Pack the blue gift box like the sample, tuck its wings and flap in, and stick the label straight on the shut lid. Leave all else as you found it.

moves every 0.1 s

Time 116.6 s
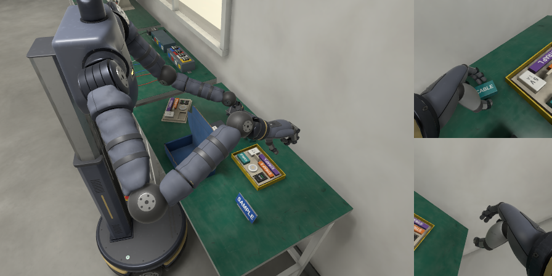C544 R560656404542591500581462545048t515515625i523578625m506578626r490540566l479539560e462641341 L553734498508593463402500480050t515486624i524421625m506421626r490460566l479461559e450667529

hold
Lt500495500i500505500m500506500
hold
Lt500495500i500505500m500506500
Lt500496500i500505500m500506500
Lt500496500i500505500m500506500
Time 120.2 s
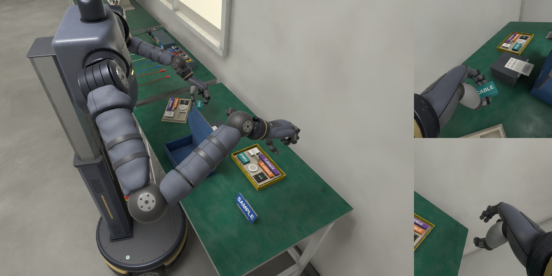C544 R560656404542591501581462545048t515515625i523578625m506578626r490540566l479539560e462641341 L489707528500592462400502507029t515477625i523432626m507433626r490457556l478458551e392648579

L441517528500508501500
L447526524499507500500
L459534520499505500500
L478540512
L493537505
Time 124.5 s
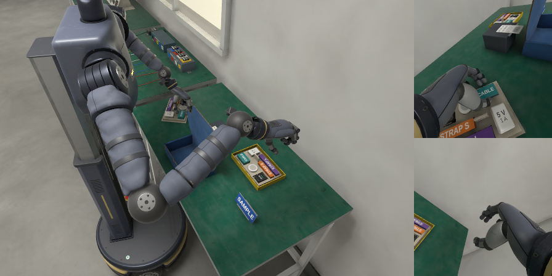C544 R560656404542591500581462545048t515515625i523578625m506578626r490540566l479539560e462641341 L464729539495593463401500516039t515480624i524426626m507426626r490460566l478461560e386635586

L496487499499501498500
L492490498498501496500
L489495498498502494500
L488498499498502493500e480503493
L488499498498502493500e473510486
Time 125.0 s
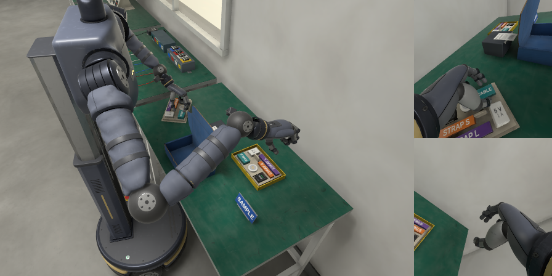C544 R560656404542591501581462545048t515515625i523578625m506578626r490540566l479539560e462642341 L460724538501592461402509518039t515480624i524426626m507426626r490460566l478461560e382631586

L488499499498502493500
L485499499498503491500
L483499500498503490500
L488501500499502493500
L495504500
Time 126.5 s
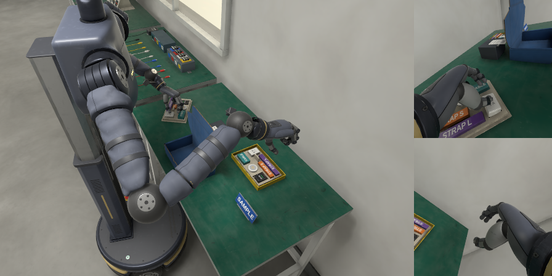C544 R560656404542591501581462545048t515515625i523578625m506578626r490540566l479539560e462641341 L454726537513589457405524522036t517477624i524426626m507426626r490460566l478461560e363642570

L500504500t495506500
L500505501t494506501
Lt494506501
L500506502t493507501
Lt493508500
L500505501t492508500
L500500501t491509500
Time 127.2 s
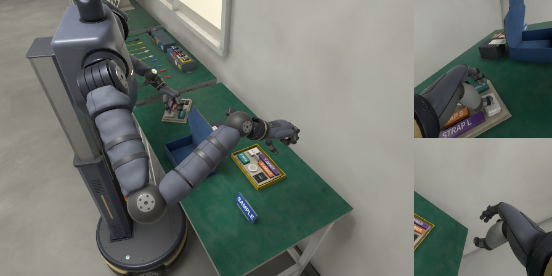C544 R559656404542591501581462545048t515515625i523578625m506578626r490540566l479539560e462641341 L454726537512589457405523522037t518478624i524426626m507426626r490460566l478461560e364642570

L500494501
L500487502t492508500
L500484501e499486509
L500487499t503497500e500489507
L500493499t506495500e500495503
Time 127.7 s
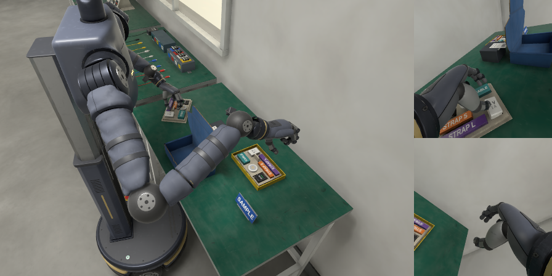C544 R560656404542591500581462545048t515515625i523578625m506578626r490540566l479539560e462641341 L454721538513590457405524522045t509486624i524426626m507426626r490460566l478461560e363637573

L500497500t506495500e499498501
L500499500t503497500e500500500
hold
hold
hold
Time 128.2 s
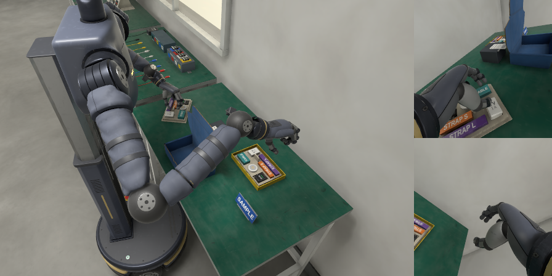C544 R560656404542591500581462545048t515515625i523578625m506578626r490540566l479539560e462641341 L454720537513590457405524522040t515481624i524426626m507426626r490460566l478461560e363636573

L500501502
L501503505
L501505508
L501507510
L501508511499499500500
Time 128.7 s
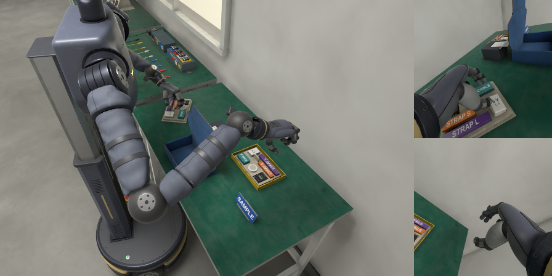C544 R560656404542591500581462545048t515515625i523578625m506578626r490540566l479539560e462641341 L454722541513589457405524521040t515481624i524426626m507426626r490460566l478461560e363638572

L501507510
L501507506
L501507502
L500508500
L500508500
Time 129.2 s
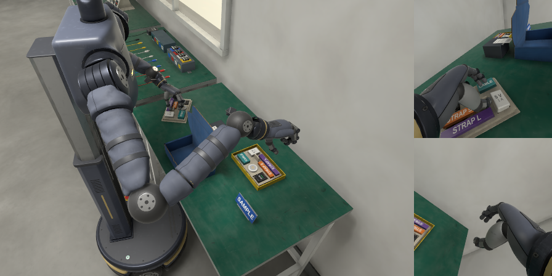C544 R560656404542591500581462545048t515515625i523578625m506578626r490540566l479539560e462641341 L454726543513589457405524521040t515481624i524426626m507426626r490460566l478461560e363642570

L500507500
L500504500
Le502499502
L499500498
L499500497
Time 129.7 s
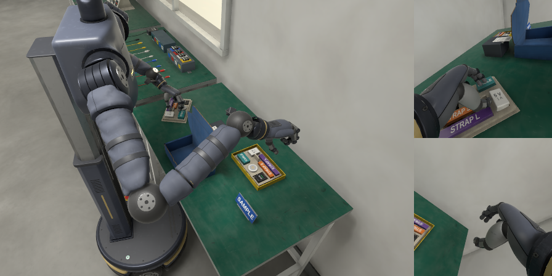C544 R560656404542591500581462545048t515515625i523578625m506578626r490540566l479539560e462641341 L454728543513589457405524521040t515481624i524426626m507426626r490460566l478461560e364643569

L499500496
L500500497
L500500497
hold
Lt502499500
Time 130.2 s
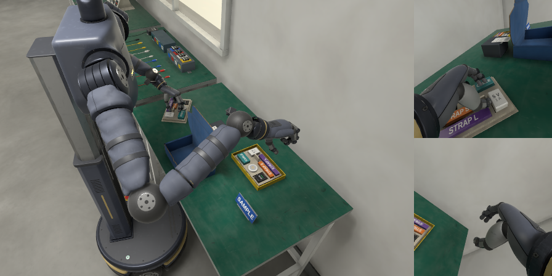C544 R560656404542591500581462545048t515515625i523578625m506578626r490540566l479539560e462641341 L454728542513589457405524521040t514481624i524426626m507426626r490460566l478461560e364643569

L500500500
L500499502
L500498504t502499500
L501498505
L501496505
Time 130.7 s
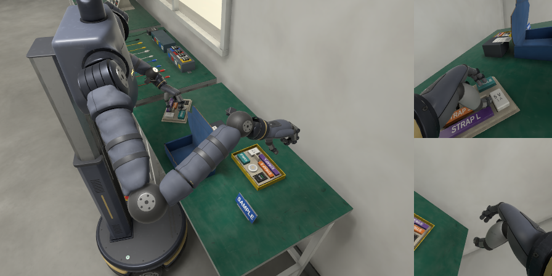C544 R560656404542591500581462545048t515515625i523578625m506578626r490540566l479539560e462641341 L454727543513589457405524521039t516480624i524426626m507426626r490460566l478461560e364643570

L501492503t499500500
L500488501
L500485500
L500487500
L500491500
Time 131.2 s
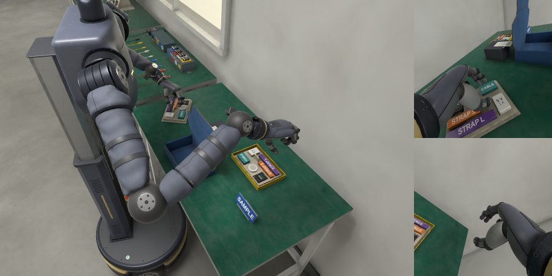C544 R560656404542591500581462545048t515515625i523578625m506578626r490540566l479539560e462641341 L455721544513589457405524521039t515480624i524426626m507426626r490460566l478461560e363638572

L500495500
hold
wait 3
L500497500
L500492500t500496500i500505500m500505500
L500481501e500482510
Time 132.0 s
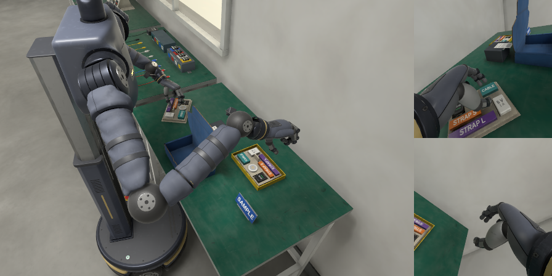C544 R560656404542591500581462545048t515515625i523578625m506578626r490540566l479539560e462641341 L454718544513589457405524521037t515479624i524427626m507427626r490460566l478461560e362636573

L501470501t500496500i500506500m500506500e499472515
L506456503502499499500t500496500i500506500m500505500e501461519
L512448504503498498500t500496500e502458518
L521454505506497497500t500496500e507467515
L528465507508496496500i500502499m500502499e510480512
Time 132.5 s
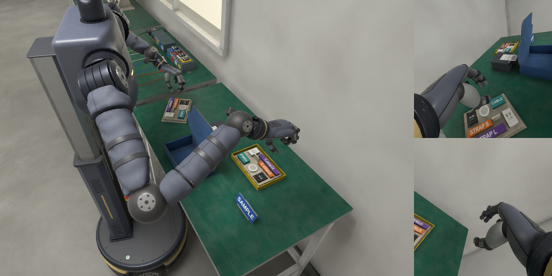C544 R560656404542591500581462545048t515515625i523578625m506578626r490540566l479539560e462642341 L458698545516590460405525520024t515473624i524435626m506434626r490460566l478461560e364617582

L527476508508495496500t500499500i500500499m500501500e513488510
L522487507507495496500t500499500i500499500e513492509
L519492506506496496500e510500505
L520494506507497496500
L523496507509496494500
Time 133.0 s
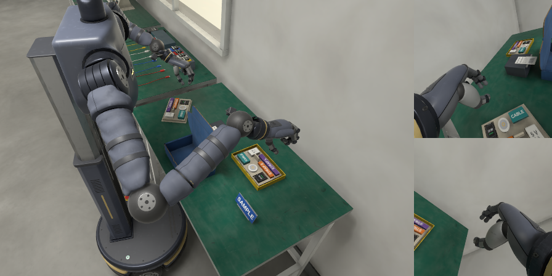C544 R560656404542591500581462545048t515515625i523578625m506578626r490540566l479539560e462641341 L471689550524594474406529517021t515471624i524435625m506435626r490460566l478461560e369616585

L526498508511494493500
L533501510512493494500e503560475
L544504513514491496500e522560478
L551509516516490497500e535561476
L552520516515491498500e541560470
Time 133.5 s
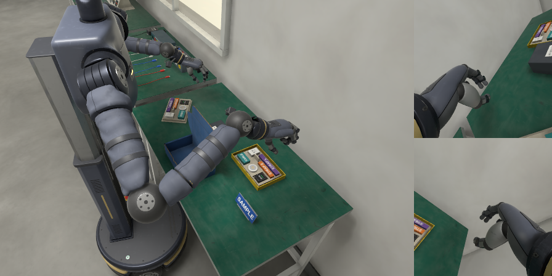C544 R559656404542591500581462545048t515515625i523578625m506578626r490540566l479539560e462641341 L493690557535594503407535511021t515471624i524435625m506435626r490460566l478461560e375648573

L544530513513493499500e538550470
L527533507508496499500
L511529503504498499500
L501519502
L499510502
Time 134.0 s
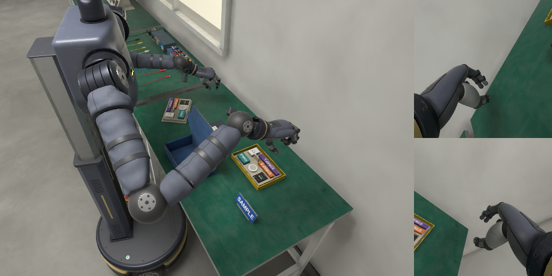C544 R560656404542591500581462545048t515515625i523578625m506578626r490540566l479539560e462642341 L506705561535592517406534508021t515471624i524435625m506435626r490460566l478461560e387663562

hold
L500501500
hold
hold
B500500501
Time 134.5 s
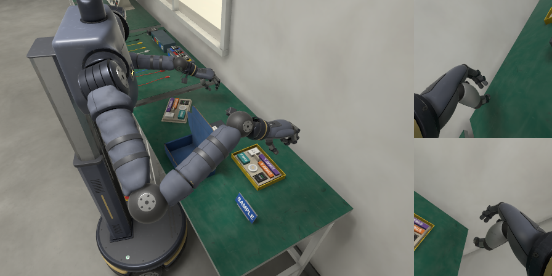C544 R560656404542591500581462545048t515515625i523578625m506578626r490540566l479539560e462642341 L506706562535592517406534508021t515471624i524435625m506435626r490460566l478461560e387664562

B500500506
B500500515
B500500525
R500500502 L499500501 B500500534
B500500542
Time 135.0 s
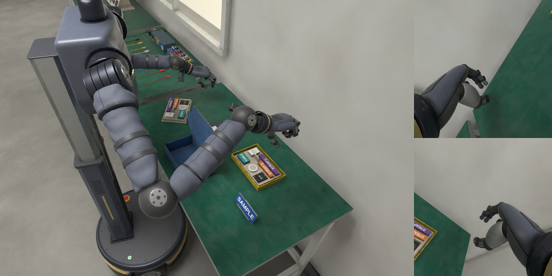C544 R563656415542591503578462550048t515515625i523578625m506578626r490540566l479539560e470642345 L498706568534592519406534502021t515471624i524435625m506435626r490460566l478461560e379664561

L499500501 B500500549
R500499501 B500500556
L499500501 B500500562
B500500568
R500500501 B501500573
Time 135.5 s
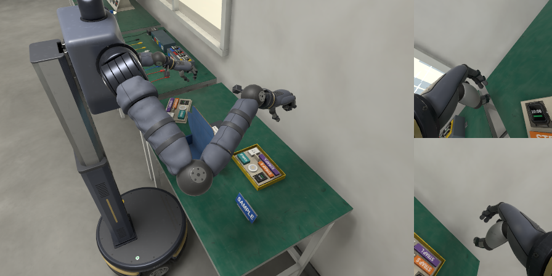C544 R568656451540591512565462566048t515515625i523578625m506578626r490540566l479539560e492642363 L472706587529592526408534482021t515471624i524435625m506435626r490460566l478461560e357663554

B501500577
B500500580
B500500582
L499500500 B500500583
B500500583
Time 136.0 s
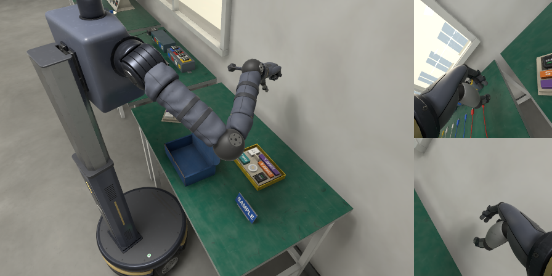C544 R562656500535591523543462582048t515515625i523578625m506578626r490540566l479539560e516642394 L430706602520592533417534456021t515471624i524435625m506435626r490460566l478461560e330663537

B500500583
B500500581
B500500578
B500500574
B501500569
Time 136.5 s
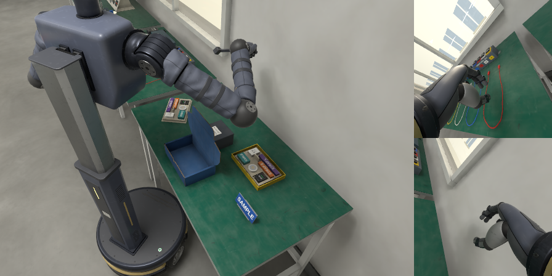C544 R541656545526591532517462591048t515515625i523578625m506578626r490540566l479539560e528642430 L385706604510592538434534434021t515471624i524435625m506435626r490460566l478461560e309663512

B501500563
L501500500 B500500557
B500500551
R500500498 B500500543
B500500535
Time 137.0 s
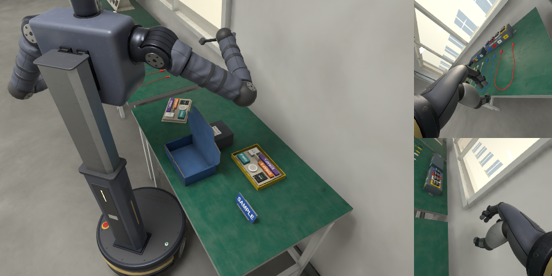C544 R522656571520591537500462593048t515515625i523578625m506578626r490540566l479539560e531642457 L358706598502592539448534422021t515471624i524435625m506435626r490460566l478461560e300663493

R501500499 L501499500 B500500526
B500500517
R502500499 L502500501 B500500508
B498500498
B494500488
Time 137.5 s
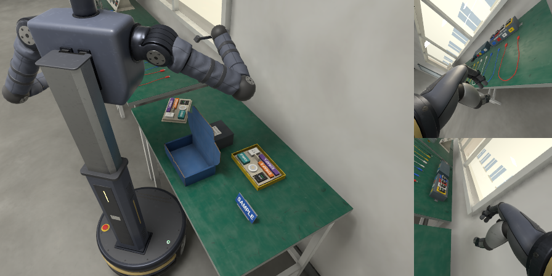C544 R514656578517591538493462592048t515515625i523578625m506578626r490540566l479539560e531642463 L348706595500592539453534419021t515471624i524435625m506435626r490460566l478461560e298664487

B489500476
R501499497 L501498498 B484501464
B479501454
B475501446
R500499498 B471502439
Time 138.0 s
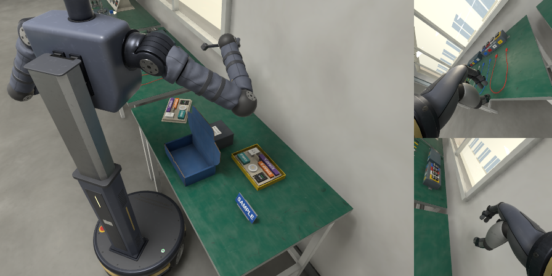C544 R528656552522591535506462592048t515515625i523578625m506578626r490540566l479539560e528641436 L366706592505592539442534426021t515471624i524435625m506435626r490460566l478461560e301664492

L500500500 B468502431
B465502427
L500500499500501500500 B464503424
R499499499 B463503420
B462503421
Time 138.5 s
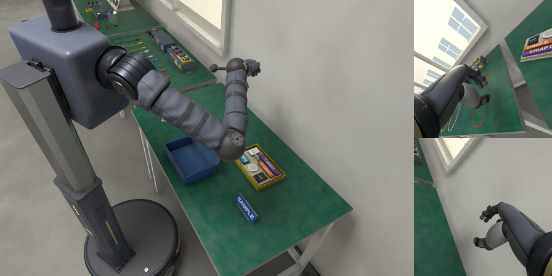C544 R543656496531591528532462587048t515515625i523578625m506578626r490540566l479539560e511641384 L399706579516592536424534446021t515471624i524435625m506435626r490460566l478461560e309663502

B463503423
B464503425
B466502429
B469502436
L499500501 B473502441
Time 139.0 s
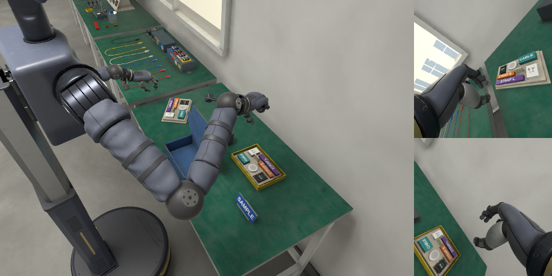C544 R542656443537591520552462577048t515515625i523578625m506578626r490540566l479539560e481641339 L423706559524592531412534466021t515471624i524435625m506435626r490460566l478461560e318663507

B477502449
R501501502 B481501461
L500501501 B486501471
B491501481
R501500502 L500501502500499500500 B496501490
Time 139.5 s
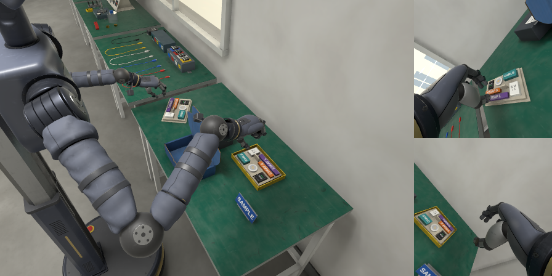C544 R535656410540591513564462567048t515515625i523578625m506578626r490540566l479539560e462641320 L436705544529592527408534481021t515471624i524435625m506435626r490460566l478461560e323663509

R501500503 L500501502
hold
hold
hold
L499499499
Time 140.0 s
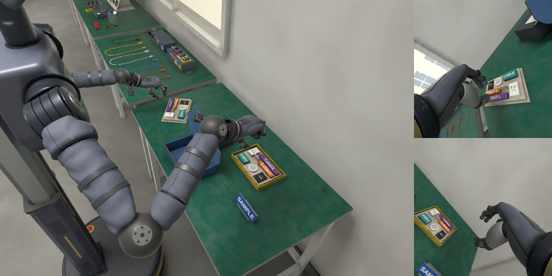C544 R535656410540591513564462567048t515515625i523578625m506578626r490540566l479539560e462642320 L437706544529592527408534480021t515471624i524435625m506435626r490460566l478461560e323664509

hold
hold
hold
L503498501499502501500 B500500500
L507496501497504503500
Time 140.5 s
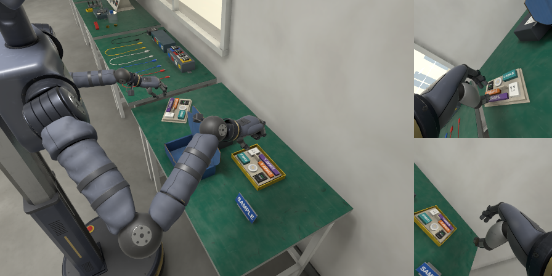C544 R535656410540591513564462567048t515515625i523578625m506578626r490540566l479539560e461642320 L437705544528592526408534481021t515471624i524435625m506435626r490460566l478461560e324663510

L517495503494511508500
L526499506491517514500e537467557
L531509512488520520500e556478545
L532519510487520522500e568493525
L524529504491515515500
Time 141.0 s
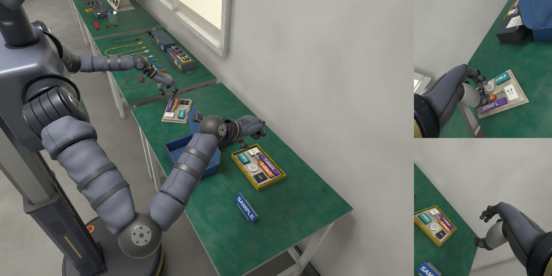C544 R535656410540591513564462567048t515515625i523578625m506578626r490540566l479539560e462642320 L448708547510599507400510502021t515471624i524435625m506435626r490460566l478461560e346653531

L511536500496507507500
L501530498
L498516499
hold
L500502500
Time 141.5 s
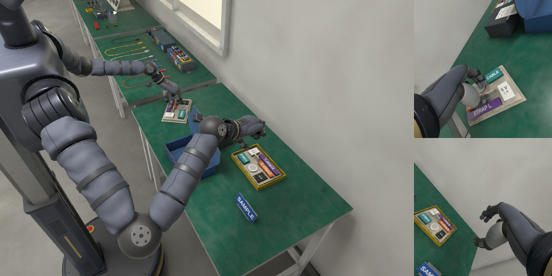C544 R535655410540591513564462567048t515515625i523578625m506578626r490540566l479539560e462642320 L452721547500600500401500511021t515471624i524435625m506435626r490460566l478461560e355656529

hold
hold
hold
hold
hold
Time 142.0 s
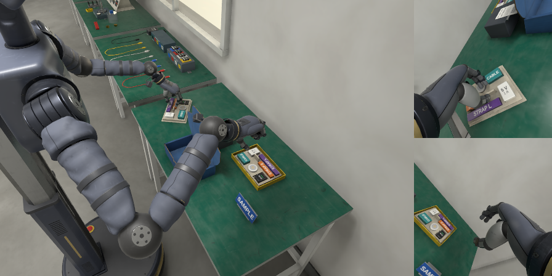C544 R535656410540591513564462567048t515515625i523578625m506578626r490540566l479539560e462642320 L452721547500600500401500511021t515471624i524435625m506435626r490460566l478461560e355656529

hold
L500504501
L500508501500501500500
L500513501
L500516502
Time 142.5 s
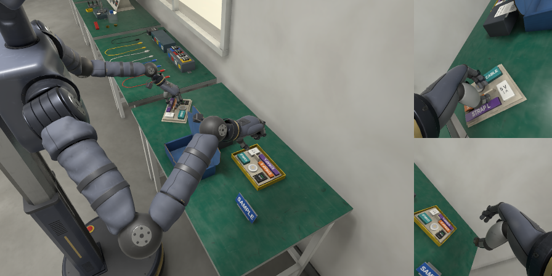C544 R535656410540591513564462567048t515515625i523578625m506578626r490540566l479539560e462642320 L452723547500600500401500512021t515471624i524435625m506435626r490460566l478461560e356657528

L499515501
L500511500
hold
L500501500500500500500
hold
Lt500495500i500505500m500506500
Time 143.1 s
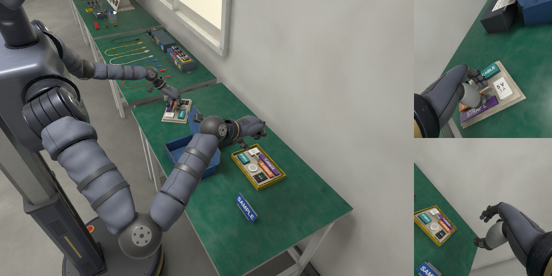C544 R535656410540591513564462567048t515515625i523578625m506578626r490540566l479539560e462642320 L452729547500600500401500512021t515471624i524435625m506435626r490460566l478461560e357659526

hold
Li500505500m500506500
Lt500496500i500505500m500506500
Lt500496500i500505500m500506500
Lt500496500i500505500m500506500
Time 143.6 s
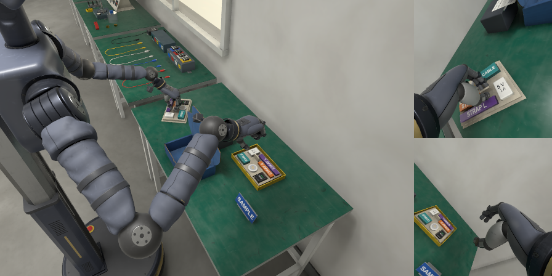C544 R535656410540591513564462567048t515515625i523578625m506578626r490540566l479539560e462642320 L452729548500600500401500512006t515465624i524443626m507444626r490460566l478461560e357659526

Lt500496500i500506500m500501499
Lt500496500i500506500
Lt501492497i499504498m499507497
Lt503476489i497512494m498516493r500500498l501500498
Lt505462478i495519489m498522488r500500497
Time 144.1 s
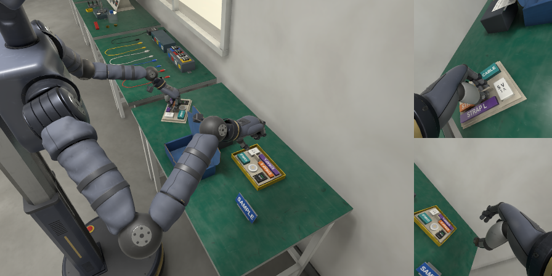C544 R535656410540591513564462567048t515515625i523578625m506578626r490540566l479539560e462642320 L452729547500600500401500512001t515462624i524446626m506446626r490460566l478461560e357659526

Lt506459475i495520489m499522486l501500497
Lt507459475r500500497
Lr500500497l500500498
Lr500500497l500500498
L500498500499500498500i495520489r500500497l500500498
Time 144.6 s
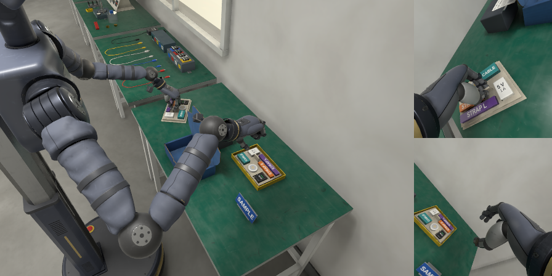C544 R535656410540591513564462567048t515515625i523578625m506578626r490540566l479539560e462642320 L452729548500600500401500512000t515461624i523447625m506447625r490460561l479460556e357659526

L499496500499500495500
L498492500499500493500r500499497l500499498
L498486500499500492500
L499482500499500492500
L500481500499500494500r499499499l500499498
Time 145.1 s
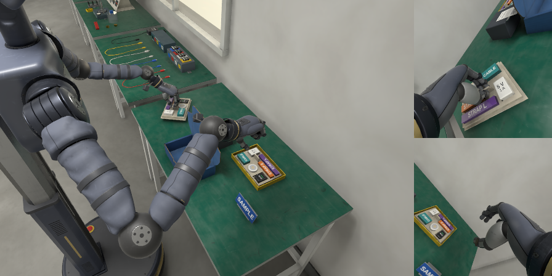C544 R535656410540591513564462567048t515515625i523578625m506578626r490540566l479539560e462642320 L452724548512599498401512512000t516460623i525447625m507447626r491459558l479459553e351659526

L499484500499500497500
L500489500500500498500
L500494500r500499499
L500497500500500500500
hold
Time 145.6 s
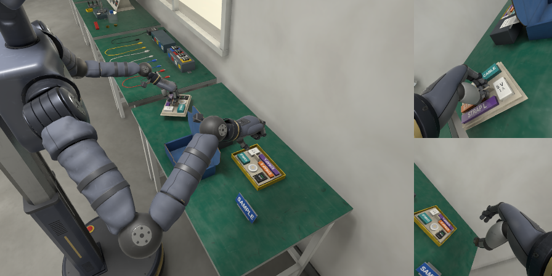C544 R535656410540591513564462567048t515515625i523578625m506578626r490540566l479539560e462642320 L452719548515599498402515512000t516460623i525447625m507447626r490458556l478459551e349658527

hold
hold
hold
L500496500
L500491500
L500481500
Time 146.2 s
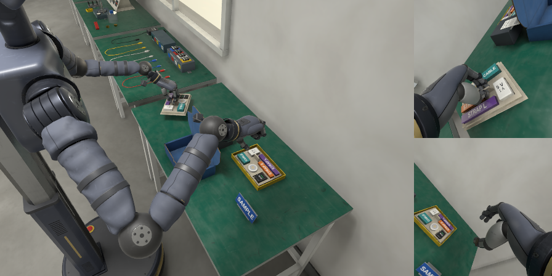C544 R535656410540591513564462567048t515515625i523578625m506578626r490540566l479539560e462642320 L452717548515599498402515512000t516460623i525447625m507447626r490458556l478459551e349657528

L499472498
L495464489500498500500
L490461477499496501500
L487465464499494502500
L485472455499493502500
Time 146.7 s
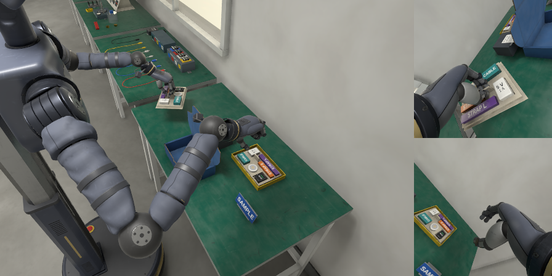C544 R535656410540591513564462567048t515515625i523578625m506578626r490540566l479539560e462642320 L448699536513599498401513505000t516460623i525447625m507447626r490458556l478459551e340651531

L486480450498493502500
L489486447497493502500
L493490446498492502500
L496492445498491502500
L499495445498491502500
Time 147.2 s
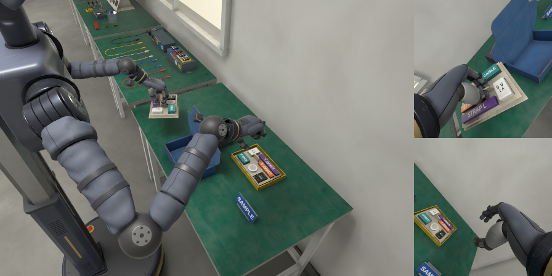C544 R535656410540591513564462567048t515515625i523578625m506578626r490540566l479539560e462642320 L443693508510599496401510490000t516460623i525447625m507447626r490458556l478459551e335658523

L503497444498492502500
L508498445498492502500
L512499446498492502500
L516499447497492502500t505461476i494521489r500499499
L519500448497492502500
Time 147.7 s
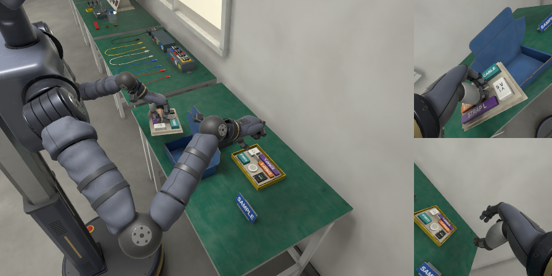C544 R535656410540591513564462567048t515515625i523578625m506578626r490540566l479539560e462642320 L449692479507599493403505475000t516460623i524447625m507447626r490458556l478459551e349674503

L523501450498492502500
L526501451498492502500e540511462
L530503453498492501500i495523488e545502478
L532505456498492501500e546497484
L532510461498493501500e538498476
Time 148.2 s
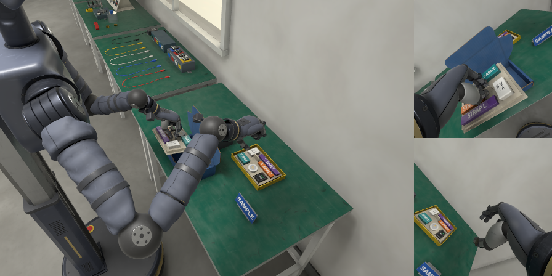C544 R535656410540591513564462567048t515515625i523578625m506578626r490540566l479539560e461642320 L464695454506599490408501460000t516460623i524446625m507447626r490457556l478459551e371679486

L530514467498493501500e529498471
L524515483
L518514500
L512509508
L507504507
